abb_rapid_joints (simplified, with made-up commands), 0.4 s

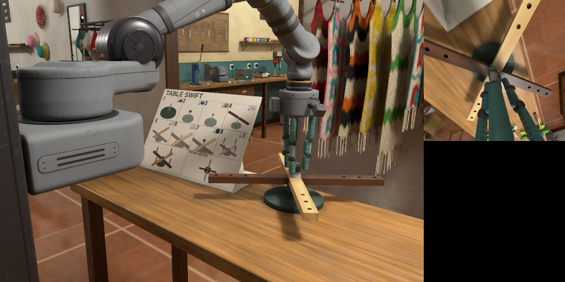R joints -17 32 54 84 -13 49 -136, 629 -70 105, 0 0 -100, 95 30 0, 39. Torso joints 890. Base. Camera -197 -560 400, 70 67 -24, 69 -72 -1
MoveAbsJ [-16.7,32.1,53.6,84.1,-13.0,49.3,-135.7], v10, fine, tool0;
g_MoveTo 39.2;
Set_torso [889.8];
Set_base [0.0,0.0,0.0];

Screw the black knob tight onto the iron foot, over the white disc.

MoveAbsJ [-17.1,32.7,53.7,83.9,-13.0,49.4,-132.3], v10, fine, tool0;
g_MoveTo 0.2;
